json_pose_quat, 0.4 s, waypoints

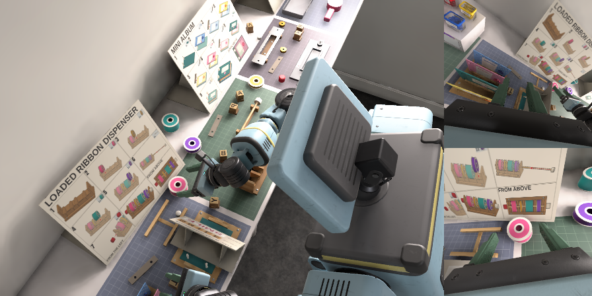R 622 -23 62, 77 11 -63, 12 -99 -2, 86. L 489 331 232, 72 -15 -68, 9 -95 30, 36. Base. Camera 262 523 1235, 21 -51 -84, -93 -38 -1
{"right": {"position": [0.622, -0.023, 0.062], "rotation": [0.035, -0.901, -0.049, -0.430], "gripper": 0.086}, "left": {"position": [0.489, 0.331, 0.232], "rotation": [0.125, 0.910, 0.100, 0.381], "gripper": 0.036}, "base": [0.000, 0.000, 0.000]}

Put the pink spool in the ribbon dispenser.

{"right": {"position": [0.649, -0.021, 0.026]}, "base": [0.000, 0.000, -0.001]}
